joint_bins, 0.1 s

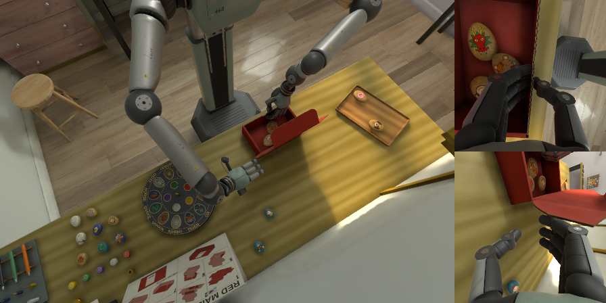R joints 77 37 -107 56 -44 59 37, 603 -174 105, -14 82 -56, 14 58 81, 30, tips 0 -25 145, 23 23 147, 0 23 146, -23 23 147. L joints 66 36 -92 114 -63 -19 160, 404 43 51, 1 -32 -95, -100 -2 0, 0, tips 0 9 144, 23 -5 146, 0 -5 145, -23 -5 145. Torso joints 772. Base. Camera 774 -354 976, -31 13 -94, 48 88 -4

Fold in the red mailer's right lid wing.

123 143 139 154 132 109 129 61 128 128 128 128 128 128 128 128 128 128 128 128 128 128 128 128 128 128 128 1 128 128 128 128 128 128 128 128 128 128 128 128 128 128 128 128
